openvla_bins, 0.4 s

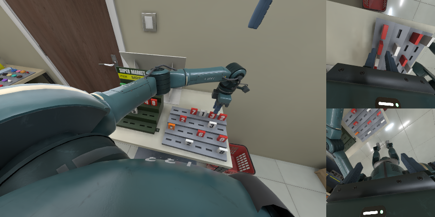R 158 -80 99, 0 68 73, 80 44 -41, 110. L 279 3 577, 1 69 72, -27 70 -66, 27. Base. Head 37 47. Camera 557, 0 -68 -73

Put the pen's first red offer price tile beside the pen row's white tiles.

128 128 128 128 128 128 255 128 143 145 130 128 128 62 128 128 128 128 128
